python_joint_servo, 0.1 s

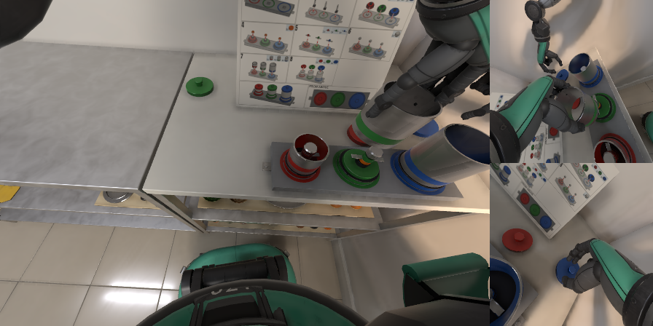R joints 97 114 -74 104 106 -63 -17, 406 -548 115, -1 1 -100, 99 12 0, 35, tips 15 23 124, 23 71 125, 6 73 125, -10 40 66, -21 39 60. L joints 127 -10 -86 80 109 -56 4, 347 -291 186, 1 0 -100, -3 100 0, 77, tips 15 -2 125, 22 -96 127, 4 -93 125, -12 -93 122, -28 -94 108. Torso joints 155. Base. Camera 179 -12 356, 49 -10 -87, -14 -99 3
right.servo_j([1.686, 1.986, -1.295, 1.823, 1.852, -1.096, -0.300])
right.gripper.move(0.035)
right.move_thumb(0.015, 0.023, 0.124)
right.move_index(0.023, 0.071, 0.125)
right.move_middle(0.006, 0.073, 0.125)
right.move_ring(-0.010, 0.040, 0.066)
right.move_little(-0.021, 0.039, 0.060)
left.servo_j([2.209, -0.176, -1.508, 1.400, 1.903, -0.982, 0.068])
left.gripper.move(0.077)
left.move_thumb(0.015, -0.002, 0.125)
left.move_index(0.022, -0.096, 0.127)
left.move_middle(0.004, -0.093, 0.125)
left.move_ring(-0.012, -0.093, 0.122)
left.move_little(-0.028, -0.094, 0.108)
torso.move(0.155)
base.move(0.000, 0.000, 0.000)

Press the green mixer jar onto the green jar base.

right.servo_j([1.624, 1.901, -1.305, 1.746, 1.687, -0.989, -0.051])
right.gripper.move(0.039)
right.move_thumb(0.015, 0.019, 0.124)
right.move_index(0.024, 0.074, 0.125)
right.move_middle(0.006, 0.074, 0.125)
left.servo_j([2.249, -0.213, -1.526, 1.412, 1.915, -0.945, 0.119])
left.gripper.move(0.062)
left.move_thumb(0.018, -0.049, 0.119)
left.move_index(0.020, -0.073, 0.129)
left.move_middle(0.005, -0.074, 0.123)
torso.move(0.153)
